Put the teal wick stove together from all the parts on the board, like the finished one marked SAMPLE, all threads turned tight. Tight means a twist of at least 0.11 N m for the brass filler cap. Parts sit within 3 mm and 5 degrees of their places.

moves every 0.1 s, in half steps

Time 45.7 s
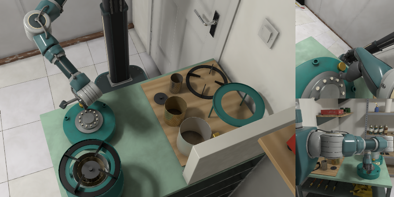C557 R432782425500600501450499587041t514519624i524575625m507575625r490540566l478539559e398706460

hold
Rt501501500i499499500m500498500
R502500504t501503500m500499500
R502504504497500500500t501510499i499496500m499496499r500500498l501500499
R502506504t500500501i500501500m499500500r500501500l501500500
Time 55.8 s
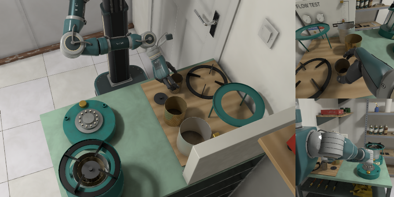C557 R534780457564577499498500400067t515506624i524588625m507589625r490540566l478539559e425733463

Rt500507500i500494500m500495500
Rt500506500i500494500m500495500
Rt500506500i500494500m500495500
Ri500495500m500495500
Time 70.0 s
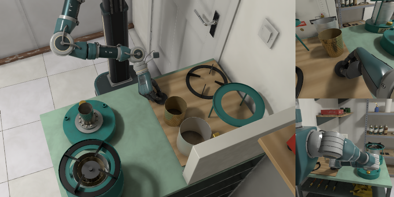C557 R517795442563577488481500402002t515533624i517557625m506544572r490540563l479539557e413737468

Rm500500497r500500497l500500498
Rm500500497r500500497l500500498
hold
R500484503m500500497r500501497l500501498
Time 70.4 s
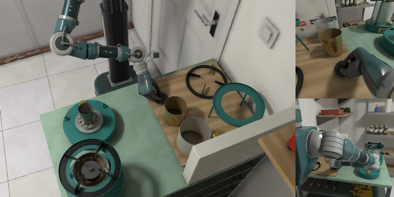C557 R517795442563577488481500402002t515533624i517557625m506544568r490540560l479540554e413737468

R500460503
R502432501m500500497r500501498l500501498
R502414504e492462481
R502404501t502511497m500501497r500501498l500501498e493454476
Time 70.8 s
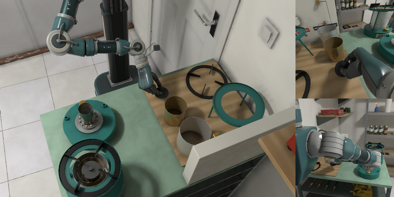C557 R517781442563577487481499402003t515533624i517557625m506544565r490541557l478541552e411733466

R502404501e495454478
R499402502500504500500e500460482
R494398501500510500500r499502499e502460481
R479400494500518500500e500460484
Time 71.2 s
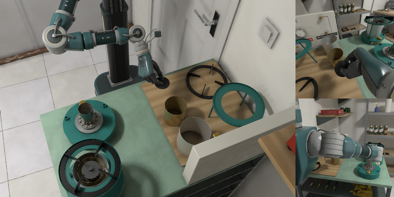C557 R516763442563577485478500403003t515533624i517557625m506545563r490542556l478542551e411724461

R459408484499524502500e486460489
R432428473499526502500e462464500
R410454462500526500500e436468512
R395478455500526500500e416474524
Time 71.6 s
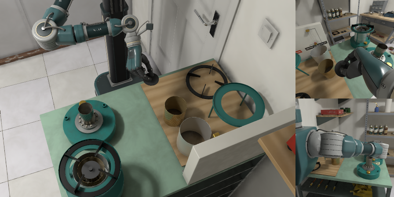C557 R501748435558577473459499409003t515533624i517557625m506545563r490543556l478542551e404717461

R389492453500524500500e415476534
R390498451500524500500e414476538
R392498452500524500500e419474542
R392498452499522502500e424474546
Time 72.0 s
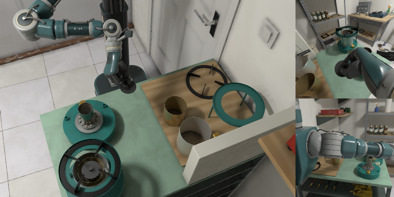C557 R478747424553577464445500417003t515533624i517557625m506545563r490543556l478542551e387712468

R392498452500522503500e428472547
R390498451500524500500e435474548
R390498451500524500500e441472547
R390500454499522502500e446470547
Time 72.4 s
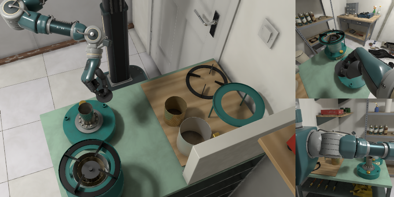C557 R455747413547577456432500427003t515533624i517557625m506545563r490543556l478542551e374706477

R396498456499522502500
R415506464500520500500
R447520477500516500500t503511497i501490497
R476522491500510500500
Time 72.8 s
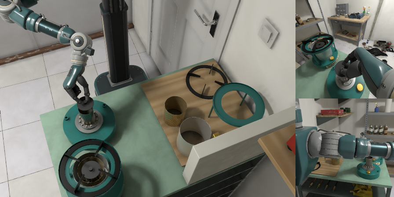C557 R440750406541577451423500436003t516533624i516557626m506545563r490543556l478542551e367703483

R494514501
R500502503
hold
hold
R500510503497500503500
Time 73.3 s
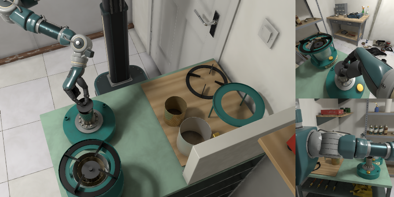C557 R439751406541577451423500436003t516533624i516557626m506545563r490543556l478542551e367703483

R499522502495500503500
R500528503
R500522503
R502512504499500502500
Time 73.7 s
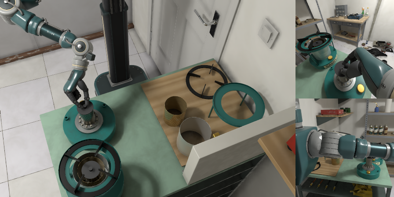C557 R439756405539576449423497436003t517533624i516557626m506545563r490543556l478542551e368705483

hold
hold
hold
Rt500505498i501494498
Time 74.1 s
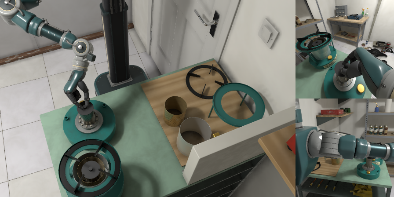C557 R439757406539576449423496436003t516533624i516557626m506545563r490543556l478542551e368706483

Rt501500500i500499500
Rt500499500i500501500
Rt501499500i500502500
Rt500498500i500502500
Rt500498500i499503500
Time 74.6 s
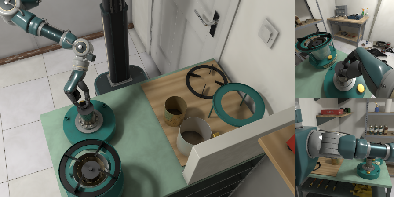C557 R439757406539576449423496436006t516531624i516559626m506545563r490543556l478542551e368706483

R500500503t499492500i499510500m500499504r500498504l500499503
Ri499510499
Rt499495500m500499508r500498507l501498506
Ri500503500m500500505r500500504
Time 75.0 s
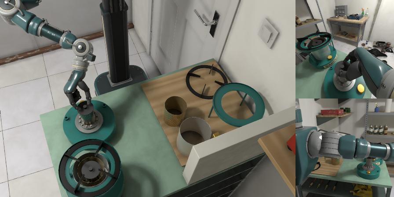C557 R439757406539576449423496436017t516524624i515569625m506544568r490541560l478540554e368706483

Rt499499500m500501504r500500504l500500503
Rm500500502l500500502
R503490503m500500502r500500502
R500474503m500500502r500500502
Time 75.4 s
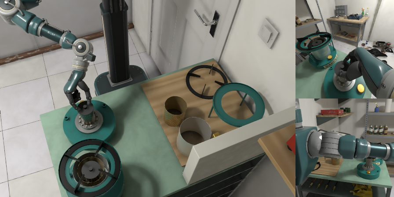C557 R439757406539577449423497436019t515524624i515571626m506544572r490541564l478539558e368706483

R500462503m500500502l501500501
R498462506m500500502r500499501
R499472507
R499484504
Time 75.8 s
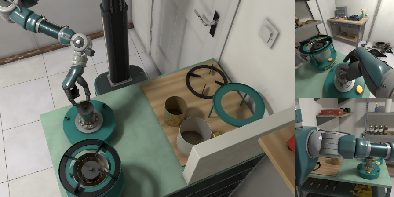C557 R438750406539576449423496436019t515523624i515571626m506544574r490540566l479539559e367704484

hold
hold
hold
hold
Rt500493502i499509500m499501505r500500501
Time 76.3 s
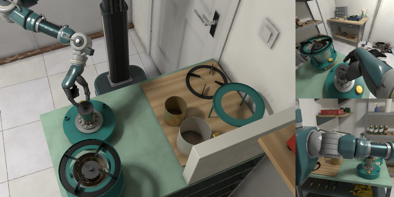C557 R438749406539576449423496436019t515523624i515571626m506544574r490540566l479539559e367703484

Rt498474501i500530497m498512524r500499512l500499507
Rt499459494i501546488m497546539r497523541l499506529
Rt500452482i505545483m497577528r497567545l494538544
Rt501466482i506526487m500573507r496582525l491579522
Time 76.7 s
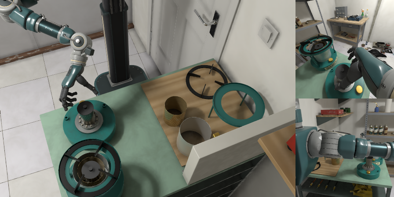C557 R438749406539576449423496436096t514475616i518621613m503603616r486582615l476560601e367703484

Rt500481487i504514491m501543493r500560500l491576495
Rt501493494i502506496m501515494r502525492l495546479
Rr501514493l500514487
R502494504t501504503i500498502m500497503r500503501l503496504
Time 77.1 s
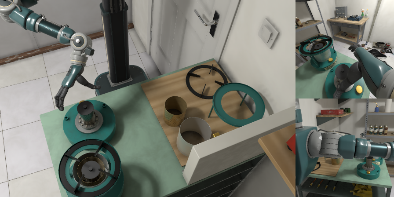C557 R438749406539576449423496436096t515464607i521629607m504630608r487628607l469623586e367703484

R509476505500496500500t500510508i500492507m500491508r500494506l503489511
R522458505503490500500t500512509i500488510m500488510r500487510l502489510
R556464507503484500500t500511507i500488509m500488509r500487509l501495504
R591484512503480500500t500507504i500488507r500495504l500496503e533512463
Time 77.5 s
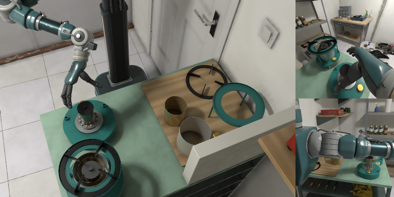C557 R446743407543577453428498430096t515477617i521616618m504617620r487615618l472612597e368703483

R614506516502478501500i500494504m500494504r500496502e553520448
R617516515502480501500t500503502i500496502m500496502r500498501
R618522517502480501500t500502502i500501500m500499501
R617522518502480501500t500500499i500496502m500497501
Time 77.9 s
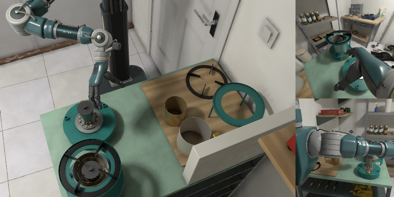C557 R470747410548578461439498421096t515481620i521612621m504613622r487612619l472609599e380708472

R617522518503480500500t500496497i500499500m500499500e574526454
R618522517503480500500t500502501i500499500e578524458
R618522517502480501500t500507503i500499500m500499500e580522462
R618522517502480501500t500512504i500497501m500498500e583524468
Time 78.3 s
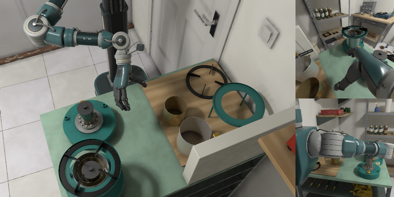C557 R494752413553579469451499413096t515484621i521610621m504611622r487612619l472609599e397714463

R617522518503480500500t500512504i500496502m500497501e584522473
R615522517503480500500t500497499i500503499m500501500e586520477
R615522517502480501500t500498500i500502499m500501500e588518481
R614526516502480501500t500492498i500503499m500502500e588518487
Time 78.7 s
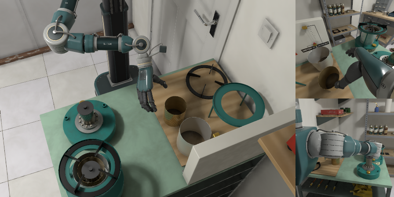C557 R517757417556580479464501407096t515487622i521610621m504610623r487612619l472609599e415718458

R599544514503480500500e573522496
R578562512503480500500m500501500e554528503
R543564507500484500500e528528507
R517550504500490500500e509520508
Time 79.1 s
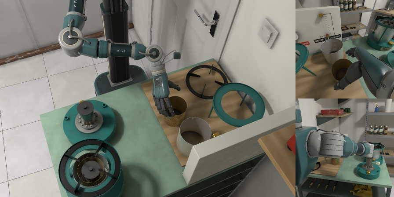C557 R531768418558581487476502403096t515483621i521611621m504611623r487612619l472609599e427723458

R502528504
R500510503500498500500
hold
hold
hold
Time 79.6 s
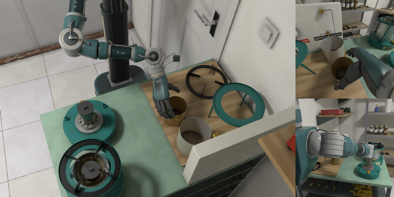C557 R531771419558581488477502403096t515483621i521611621m504611623r487612619l472609599e427724459

R499514502
R500530500498500499500
R502538501
R502532501
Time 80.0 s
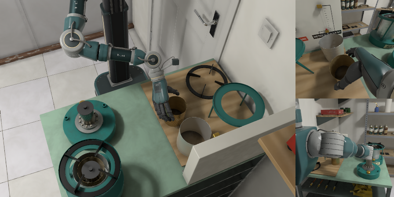C557 R531776418558580488477502403096t515483621i521611621m504611623r487612619l472609599e428727460

R500520503
hold
hold
Rt500504502i500497502m500497502r500497502l500497502
Rt500506503i500495503m500495503r500495503l500495503
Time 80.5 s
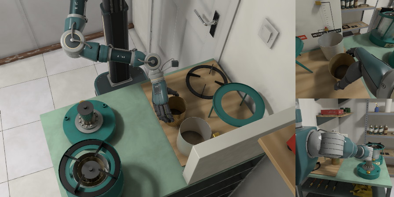C557 R531778418558580488477502403096t515483621i521611622m504611623r487611619l472609599e428728460

Rt500507503i500494503m500494502r500494502
Rt500501501i500496502m500494501r500494501l500497502
Ri500498501m500495500r500495500
Rm500495500r500495500
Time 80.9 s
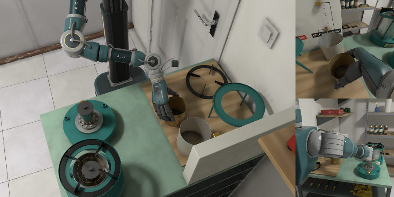C557 R531778418558580488477502403096t515485622i521608623m504604625r488604622l472604602e428728460

Rm500495500r500495500l500499501
Rm500495500r500495500
Rm500495500r500495500l500499501
Rt500502501i500497501m500499500r500499500l500497502
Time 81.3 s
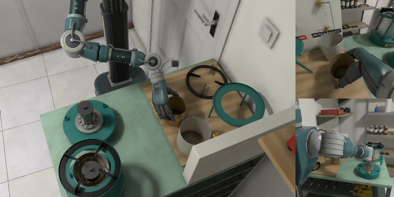C557 R531778418558580488477502403096t515485622i521608623m504598625r488597621l472603603e428728460

Rt500514504i500492503m500497500l500495503
Rt500528505i500486504m500494500r500501500
Rt501536504i499483504m500490500
R502500501i499482504m500489500
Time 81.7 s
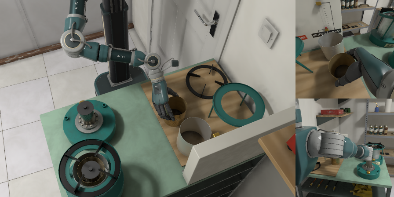C557 R531778418558580488477502403095t515493624i521605624m504599625r488597621l472598606e428728460

Rt500528503i499481504m500488500
Rm500487500
Ri499483504
hold
R499486502500502500500
R495460503500506500500e498480490
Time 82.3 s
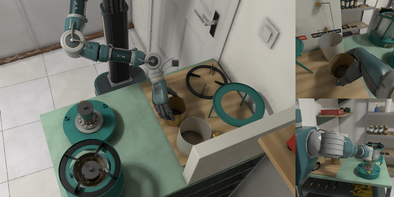C557 R531777418558580487476502403094t514492624i521605624m504599625r488597621l472598606e428728460

R477432499500512500500e485468487
R448416497500518500500e463462488
R420418494500520500500e440464495
R400430490500520500500e425466500
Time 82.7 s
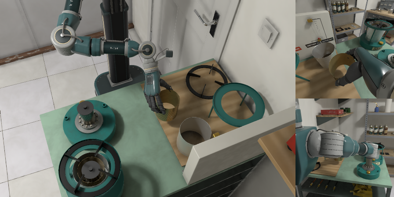C557 R519761417556580480465502406094t514492624i521605624m504599625r488597621l472598606e421721458

R389440487500520500500e416468508
R386444487500520500500e413468514
R388442488499520502500e415466518
R388442488499520502500e417464522
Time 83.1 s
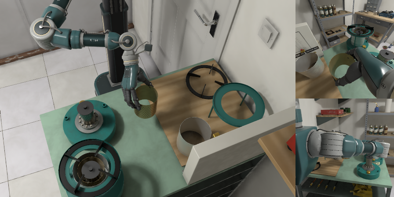C557 R496750413553580472452501412094t514492624i521605624m504599625r488597621l472598606e403715461

R388444488502520501500e418464528
R386444487502520501500e418462534
R386442487500520500500e419462539
R388442488499520502500e425460542
